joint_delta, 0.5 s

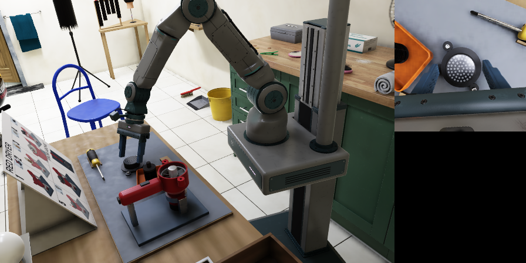R joints 2 28 -13 118 54 32 79, 554 -37 57, 30 27 -92, 67 -75 0, 75. Torso joints 481. Base. Camera 514 949 647, -18 -86 -48, -96 25 -9

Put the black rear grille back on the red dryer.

R514518517503527483468500 B500500500
